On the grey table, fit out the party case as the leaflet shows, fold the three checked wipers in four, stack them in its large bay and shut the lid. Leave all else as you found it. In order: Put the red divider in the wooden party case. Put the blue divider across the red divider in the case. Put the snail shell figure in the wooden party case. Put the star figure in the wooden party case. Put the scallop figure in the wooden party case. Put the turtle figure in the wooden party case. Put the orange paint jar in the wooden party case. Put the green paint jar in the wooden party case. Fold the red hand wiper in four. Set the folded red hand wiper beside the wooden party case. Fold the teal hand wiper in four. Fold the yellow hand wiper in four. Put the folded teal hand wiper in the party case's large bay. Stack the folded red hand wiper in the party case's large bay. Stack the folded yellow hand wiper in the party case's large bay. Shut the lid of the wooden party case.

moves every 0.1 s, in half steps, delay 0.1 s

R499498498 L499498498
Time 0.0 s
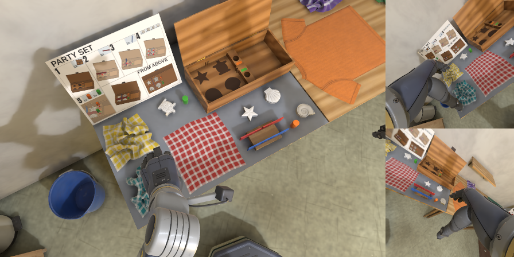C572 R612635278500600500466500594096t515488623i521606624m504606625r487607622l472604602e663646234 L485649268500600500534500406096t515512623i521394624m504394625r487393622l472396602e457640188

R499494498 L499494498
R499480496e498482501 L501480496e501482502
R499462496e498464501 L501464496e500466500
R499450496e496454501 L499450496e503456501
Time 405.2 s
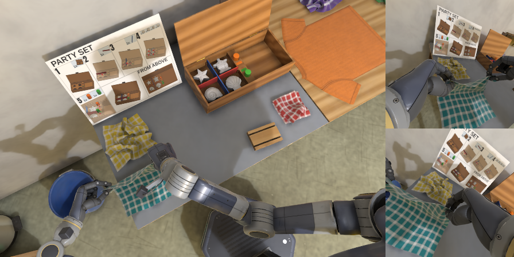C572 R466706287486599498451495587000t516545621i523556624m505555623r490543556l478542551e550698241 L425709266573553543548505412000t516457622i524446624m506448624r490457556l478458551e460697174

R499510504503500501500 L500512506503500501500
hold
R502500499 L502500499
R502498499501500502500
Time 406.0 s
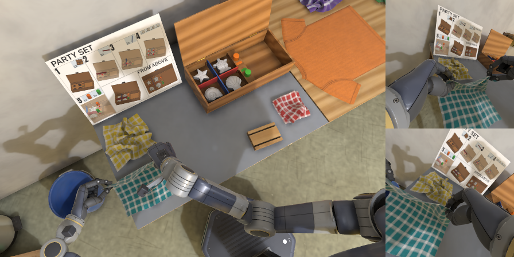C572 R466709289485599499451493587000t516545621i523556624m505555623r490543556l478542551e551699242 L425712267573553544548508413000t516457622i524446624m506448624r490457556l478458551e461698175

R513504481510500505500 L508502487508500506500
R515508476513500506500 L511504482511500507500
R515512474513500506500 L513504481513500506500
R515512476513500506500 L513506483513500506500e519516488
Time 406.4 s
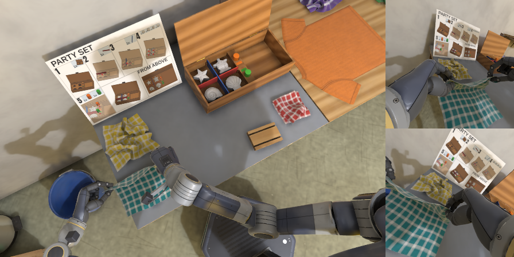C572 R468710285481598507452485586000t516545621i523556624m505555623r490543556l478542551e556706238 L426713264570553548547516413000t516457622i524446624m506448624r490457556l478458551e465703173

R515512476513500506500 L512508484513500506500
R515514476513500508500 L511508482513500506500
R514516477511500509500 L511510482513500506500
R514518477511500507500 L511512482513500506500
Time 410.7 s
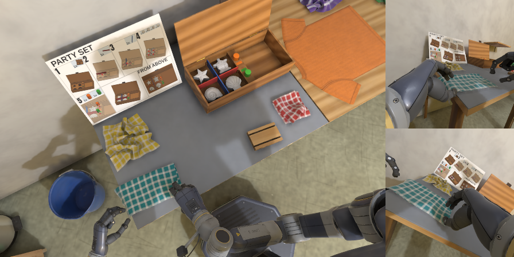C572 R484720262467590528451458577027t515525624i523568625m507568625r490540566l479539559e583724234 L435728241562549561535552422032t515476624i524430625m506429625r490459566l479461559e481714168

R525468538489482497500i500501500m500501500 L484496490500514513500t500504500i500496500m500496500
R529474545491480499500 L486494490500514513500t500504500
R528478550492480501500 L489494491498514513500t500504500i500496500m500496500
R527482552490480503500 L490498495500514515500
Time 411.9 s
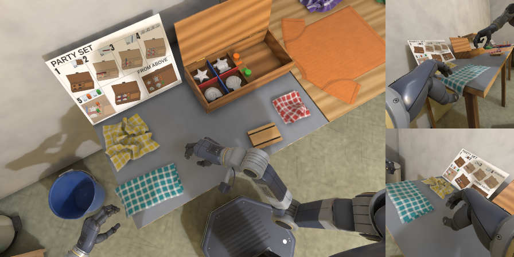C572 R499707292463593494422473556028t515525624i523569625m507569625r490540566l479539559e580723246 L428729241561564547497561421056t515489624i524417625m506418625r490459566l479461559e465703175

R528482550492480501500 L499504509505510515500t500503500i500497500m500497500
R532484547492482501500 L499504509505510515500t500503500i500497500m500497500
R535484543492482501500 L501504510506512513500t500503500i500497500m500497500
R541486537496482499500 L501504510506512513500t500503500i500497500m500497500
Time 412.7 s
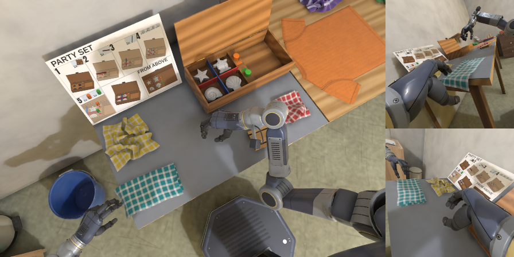C572 R515701309467591476409476534029t515524624i523569625m507569625r490540566l479539559e570715264 L426732245554572544472565430070t515496624i524411625m506411625r490459566l479461559e458698184

R552490525499484498500 L506506511506510513500t500504500i500497500m500497500
R552488525500484500500 L508506512508510512500
R552486525500484500500e540496559 L511506513510512512500t500503500i500497500m500497500
R553486527500486500500e576506574 L511506515512512511500
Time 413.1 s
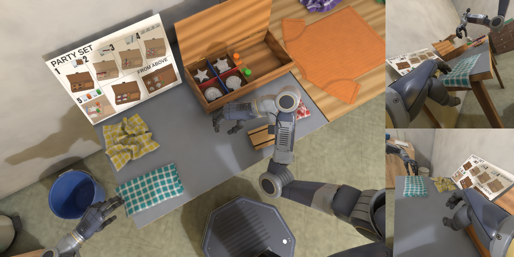C572 R527698316471592472405477521029t515524624i523569625m507569625r490540566l479539559e573712276 L427734249551574544458566437078t515500624i524407626m506407625r490459566l479461559e456696189

R555490527499486498500e588504571 L514506517512510511500t500502500i500498500m500498500
R554490525499484498500e583496564 L513506515509508510500
R554488525500484500500e579488557 L512506511509508508500i500499500m500499500
R554488525498486501500e575484552 L511504507506506504500
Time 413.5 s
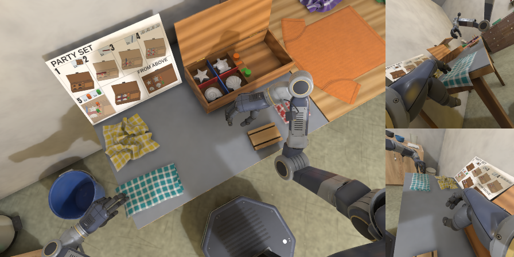C572 R537696321476592469403478512029t515524624i523569625m507569625r490540566l479539559e587712288 L429736252549574546450567445083t515502624i524405626m507405625r490459566l479461559e456695192

R553488527498486501500e572478546 L508502506503504503500
R553488527500484500500e568474543
R552488525500484500500e567470539 L503498501501502502500
R554488525499484498500e566466536
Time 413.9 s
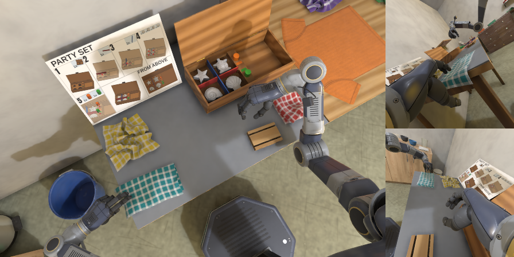C572 R548693327480592466402478500029t515524624i523569625m507569625r490540566l479539559e603708298 L430737253548574546446567449083t515502624i524404626m507404625r490459566l479461559e455695194

R552488525499486498500e563462532
R547488523500488500500e557464526
R542490518500488500500e547466521
R532492515500490500500e535472516
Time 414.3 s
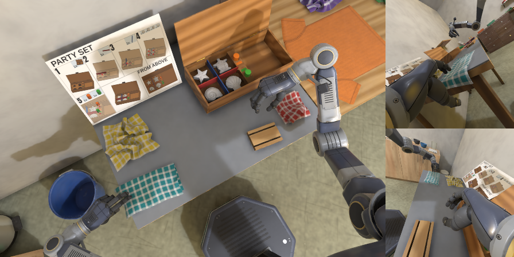C572 R559691332484592464403479490029t515524624i523569625m507569625r490540566l479539559e617700304 L430737253548574546446567449083t515502624i524404626m507404625r490459566l479461559e455695194

R522494510500494500500e525480511
R511496503e512488505
hold
hold
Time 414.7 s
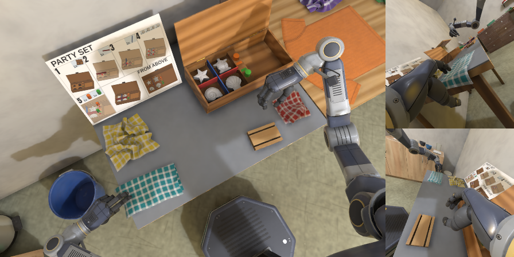C572 R564690335486592463403480485029t515524624i523569625m507569625r490540566l479539559e623696307 L430737253548574546446567449083t515502624i524404626m507404625r490459566l479461559e455695194

R502500499
L504498501
L508498506502500499500
L514500512503498497500
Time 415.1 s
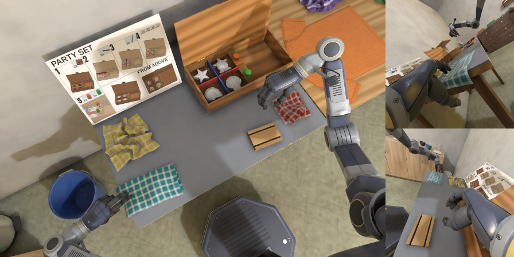C572 R564690335486592463403480485029t515524624i523569625m507569625r490540566l479539559e623696307 L430737254548574546446567449083t515502624i524404626m507404625r490459566l479461559e455695194

L518502515503500497500
L517502513503500497500
L519500513
L520500510e510514484
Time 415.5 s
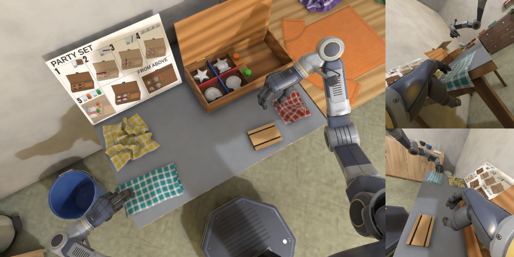C572 R564690335486592463403480485029t515524624i523569625m507569625r490540566l479539559e623696307 L433737257550572548447569450083t515502624i524404626m507404625r490459566l479461559e457697194

L519498508
L519498507t500499500m500501500
L512496505499500503500t500494501i500502500m500503500r500500499
L504492501497500503500t500496500i500503500r500501500
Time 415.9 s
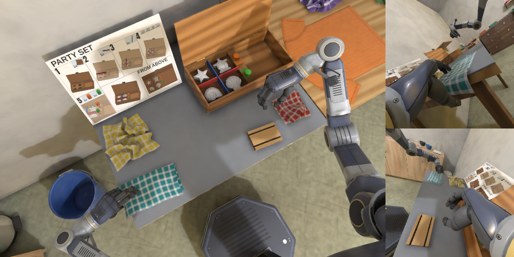C572 R564690335486592463403480485029t515524624i523569625m507569625r490540566l479539559e623696307 L437738259550572548448569451083t515502624i524404626m507404625r490459566l479461559e459701191

L501492497497500503500t500497500i500501500
L501492496497500503500t500493500i500503500m500504500r500500498l500500498
L499492496497500503500t501500500i499500500m500501500r500499500l500501500
L497494497497500503500t500495500i500503500m500503500r500500499l500501500
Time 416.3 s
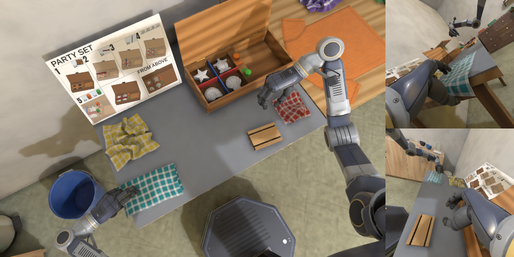C572 R564690335486592463403480485029t515524624i523569625m507569625r490540566l479539559e623696307 L437736259548574546446567449075t515497625i524406626m506408625r490460566l479461559e460701189

L496494495497500505500t500499500i500503500m500504500r500500501l500500501
L496494495t500496500i500504500m500505500
L496494495497500503500i500504500m500505500
L496492495497500503500t500497500i500504500m500505500
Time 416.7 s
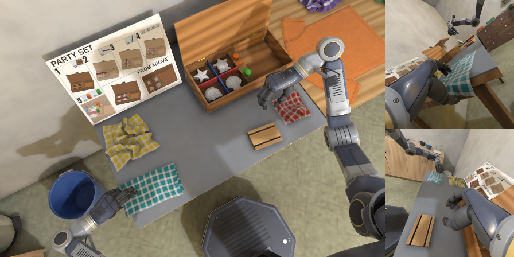C572 R564690335486592463403480485029t515524624i523569625m507569625r490540566l479539559e623696307 L436736258546577545444564448067t515493625i524410626m506412625r490460566l479461559e459700188

L496492495497500503500t500497500i500504500
L498494494t500497500i500504500m500505500
L499494496497500503500t500496500i500504500
L499494498497500505500t500496500i500505500m500505500
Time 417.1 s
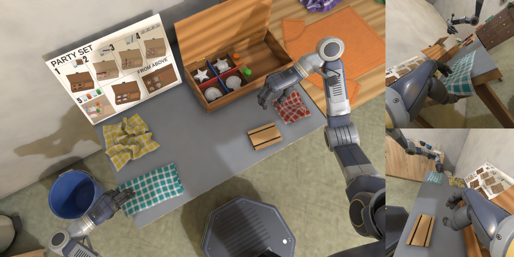C572 R564690335486592463403480485029t515524624i523569625m507569625r490540566l479539559e623696307 L434734257545578543443562446058t515490625i524415626m506418625r490460566l479461559e459699187

L501494497497500505500t500496500i500505500
L501494497497500503500t500496500i500505500m500505500
L501494497495500504500t500496500i500505500m500503500
L499494498495500504500t500496500i500505500m500504500
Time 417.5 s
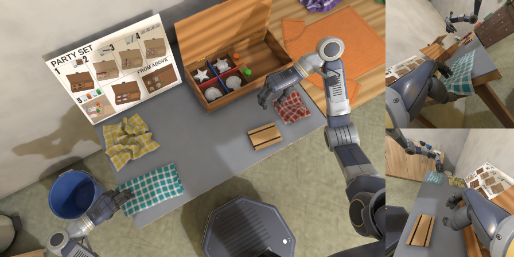C572 R564690335486592463403480485029t515524624i523569625m507569625r490540566l479539559e623696307 L434734257542581541441559445048t515485625i524421626m506423625r490460566l479461559e459699186

L501494497497500505500t500496500i500505500m500503500
L503494497497500505500t500496500i500505500m500505500
L503494497497500503500t500495500i500504500
L502494499497500503500t500495500i500505500m500505500
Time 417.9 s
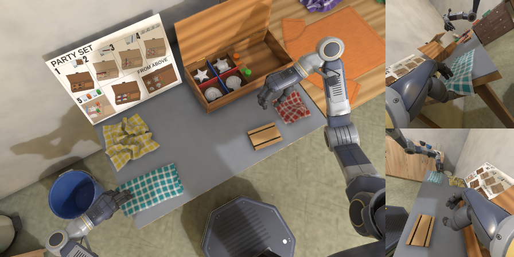C572 R564690335486592463403480485029t515524624i523569625m507569625r490540566l479539559e623696307 L434733256539583539439555443038t515480625i524427626m506428625r490460566l479461559e459699185

L502494499497500505500t500495500
L502494499497500505500m500501500
Lt500492498i500504499m500503499r500500498l500500499
L501498497498500501500t500499500i500501500m500500501r500500501l500500501
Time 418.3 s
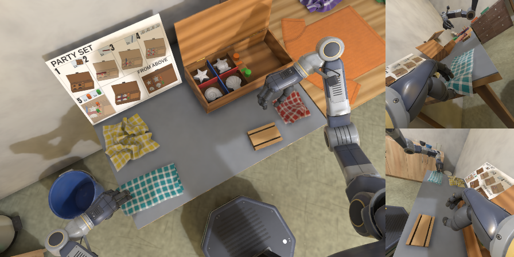C572 R564690335486592463403480485029t515524624i523569625m507569625r490540566l479539559e623696307 L434732256537585537438552442028t515475625i524432626m506432625r490460566l479461559e459699184

Lm500500501r500500501
Lm500499500l500500501
Li500499500
hold
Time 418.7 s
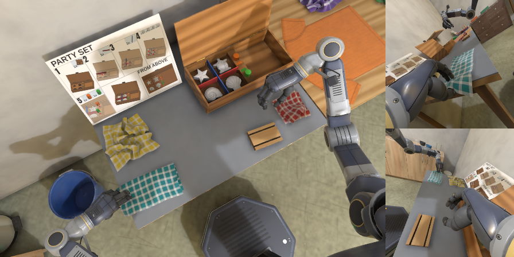C572 R564690335486592463403480485029t515524624i523569625m507569625r490540566l479539559e623696307 L434732256537586536438551441026t515474625i524433625m506433625r490460566l478461560e459699184

hold
L502494499503500497500
L501488497506500494500
L501486497506500494500
L501486497506500494500
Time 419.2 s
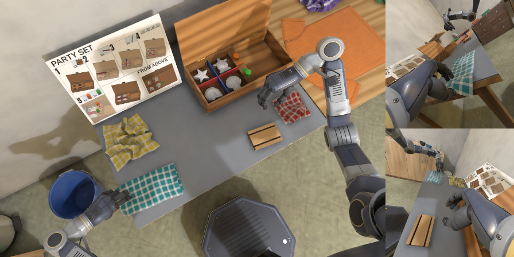C572 R564690335486592463403480485029t515524624i523569625m507569625r490540566l479539559e623696307 L434730256539584538439555443026t515474625i524433625m506433625r490460566l478461560e459699184

L501486497510500491500
L503486497511500488500t500497500i500503500m500502500
L506490498510500491500t500494499i500502500m500501500r500500499l501500499
L506496500504500494500t500496500i500503500m500502501
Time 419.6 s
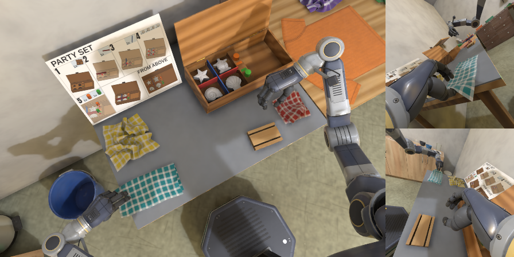C572 R564690335486592463403480485029t515524624i523569625m507569625r490540566l479539559e623696307 L434727256545577544444563447022t515471624i524434625m506434625r490460566l479461560e459699185

Lt500498499m500501500
L501502497t500494498i500504499m500503499r500500498l500500499
L499502496t500497500i500505500m500505500r500500501l500500501
L499502496r500500501l500500501
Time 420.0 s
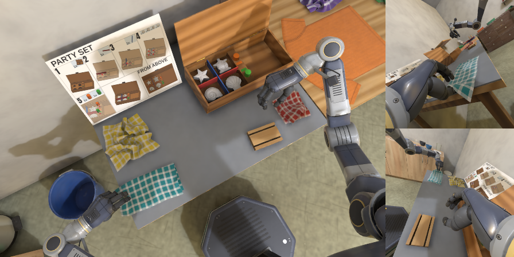C572 R564690335486592463403480485029t515524624i523569625m507569625r490540566l479539559e623696307 L434728256546577545445564447015t515467623i524438625m506436625r490460565l479461559e459699186

L499502496t500500501i500504500m500504500
L499502496t500497501i500505500m500505500
L499502496i500505500m500505500
L501502496t500495500i500505500m500505500e495494497
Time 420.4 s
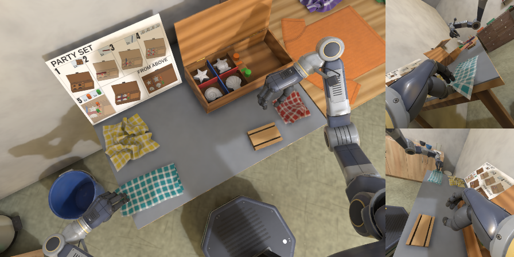C572 R564690335486592463403480485029t515524624i523569625m507569625r490540566l479539559e623696307 L434729255546577545444564447007t515465625i524443625m506442625r490460566l479461560e459699186

Lt500494500i500505500m500505500
Lt500494500i500505500m500505500
Lt500494500i500506499m500505500
Lt500492499i499506498m500506499
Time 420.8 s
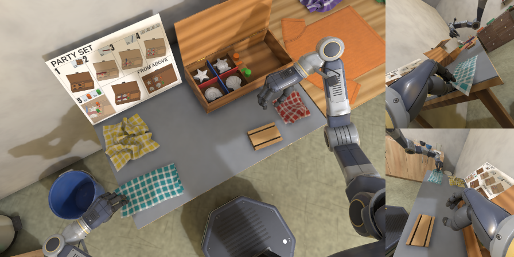C572 R564690335486592463403480485029t515524624i523569625m507569625r490540566l479539559e623696307 L434729255546577545444564447000t515461626i524447626m506447626r490460566l479461560e458698185

Lt500493499i499503499m500502499
Lt501489496i498506498m499505497r500500499l500500499
Lt501482494i497510497m499510496r500500497l500500497
Lt502479493i497512496m499511495l501500497
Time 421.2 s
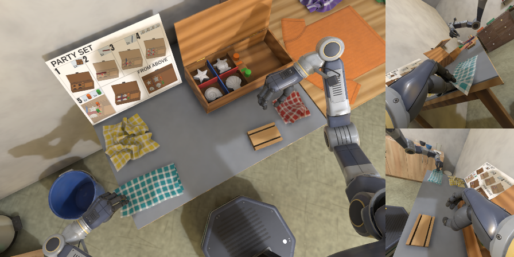C572 R564690335486592463403480485029t515524624i523569625m507569625r490540566l479539559e623696307 L434729255546577545444564447000t515461626i525449626m506448626r490460566l479461559e458698185

Lr500500497
Lr500500497l501499497
hold
Lt502477492m498511494r500500497l500500498
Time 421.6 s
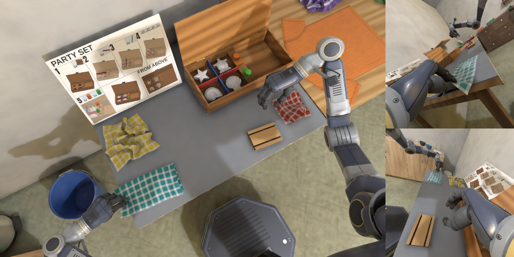C572 R564690335486592463403480485029t515524624i523569625m507569625r490540566l479539559e623696307 L434729255546577545444564447000t515461626i526451625m507449627r490460562l479460555e458698185

Lr500500497l500500498
L502498499l500500498
L504486501501498504500m499511495r500499498l500499498
L509472503501498508500r499499498
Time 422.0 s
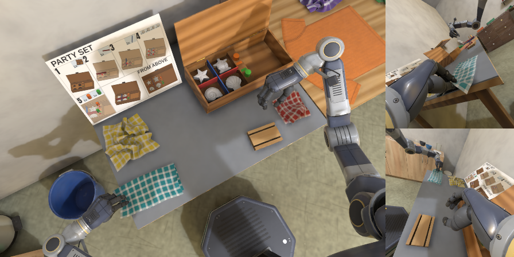C572 R564690335486592463403480485029t515524624i523569625m507569625r490540566l479539559e623696307 L434729255546577545444564447000t515461626i526451625m506449627r491460559l479460553e458698185

L519456507500496513500l500499499
L526444509499496515500r499499499l500499499
L529440512497498516500
L532440515496500514500r500498499l500499499e503494482
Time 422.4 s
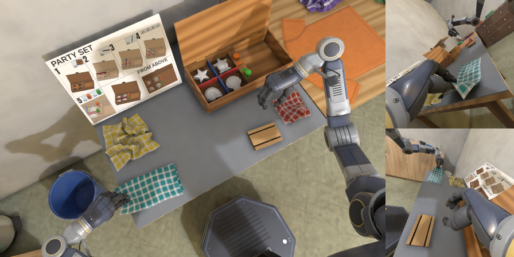C572 R564690334486592463403480485029t515524624i523569625m507569625r490540566l479539559e623696307 L437719257537581545439558445000t515461626i526451625m508449627r490459557l478459551e461700180

L535442516498500513500e500492485
L535444518498500513500e496492489
L535444518497500511500e494490494
L537444518497500511500e491486497
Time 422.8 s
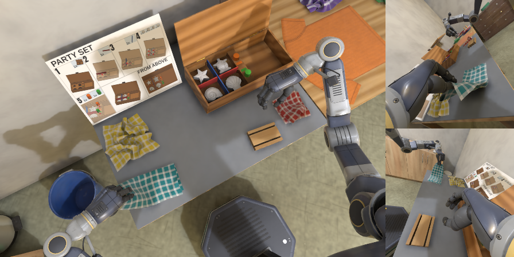C572 R564690335486592463403480485029t515524624i523569625m507569625r490540566l479539559e623696307 L445705261528586542433549444000t515461626i526451625m508449627r490457556l478458551e460698176

L537444518498500513500
L537446518498500513500
L538448519498500513500
L540452521497500511500
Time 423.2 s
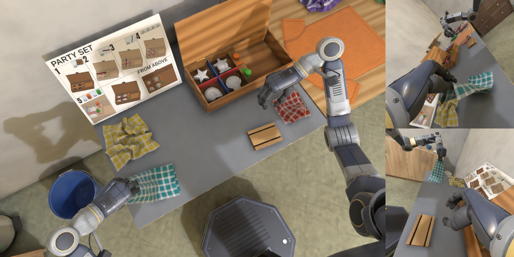C572 R564690335486592463403480485029t515524624i523569625m507569625r490540566l479539559e623696307 L451695265520589541429542443000t515461626i526451625m508449627r490457556l478458551e458696176

L543456522497500509500
L545460523499502509500e481474514
L548464527500504506500e482474516
L553468527500504506500
